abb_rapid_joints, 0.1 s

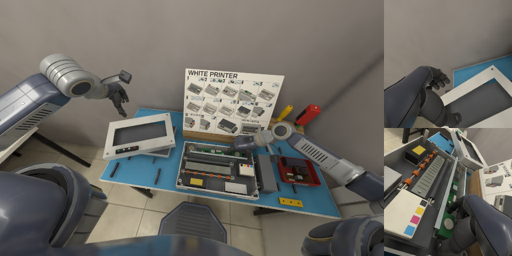R joints 63 69 -103 92 103 -59 -62, 415 -170 837, -5 2 -100, 11 99 1, 42, tips 15 8 124, 15 85 125, 6 44 74, -10 41 65, -22 39 58. L joints 81 91 -71 119 68 -84 59, 442 335 1072, 4 -4 -100, -92 -38 -2, 68, tips 15 -5 124, 21 -88 126, 3 -88 126, -12 -88 122, -27 -90 109. Torso joints 579. Base. Camera 106 11 1432, 60 9 -80, 15 -99 0
T_ROB_R: MoveAbsJ [62.5,68.8,-103.1,91.8,103.2,-59.2,-62.1], vmax, fine, tool0;
T_ROB_R: g_MoveTo 41.7;
T_ROB_R: Set_thumb [15.3,7.8,124.4];
T_ROB_R: Set_index [15.2,85.3,125.4];
T_ROB_R: Set_middle [6.2,43.6,73.9];
T_ROB_R: Set_ring [-9.7,40.5,65.4];
T_ROB_R: Set_little [-21.7,39.5,58.5];
T_ROB_L: MoveAbsJ [81.4,91.0,-71.4,118.5,68.1,-83.7,59.2], vmax, fine, tool0;
T_ROB_L: g_MoveTo 67.9;
T_ROB_L: Set_thumb [15.3,-4.9,124.2];
T_ROB_L: Set_index [21.0,-87.8,125.5];
T_ROB_L: Set_middle [3.5,-87.9,125.6];
T_ROB_L: Set_ring [-12.4,-88.5,121.8];
T_ROB_L: Set_little [-27.4,-90.2,108.9];
Set_torso [578.6];
Set_base [0.0,0.0,0.0];

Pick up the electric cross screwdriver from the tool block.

T_ROB_R: MoveAbsJ [62.5,70.3,-102.7,92.8,104.2,-59.3,-61.2], vmax, fine, tool0;
T_ROB_R: g_MoveTo 42.1;
T_ROB_R: Set_thumb [15.3,7.9,124.4];
T_ROB_R: Set_index [15.3,85.3,125.4];
T_ROB_R: Set_middle [6.2,43.7,73.9];
T_ROB_R: Set_ring [-9.8,40.1,65.4];
T_ROB_R: Set_little [-21.6,38.9,59.5];
T_ROB_L: g_MoveTo 68.2;
T_ROB_L: Set_thumb [15.4,-4.5,124.2];
T_ROB_L: Set_index [21.0,-88.0,125.5];
T_ROB_L: Set_middle [3.5,-88.1,125.6];
T_ROB_L: Set_ring [-12.4,-88.6,121.8];
T_ROB_L: Set_little [-27.6,-91.1,108.9];
Set_base [-0.1,0.1,0.0];
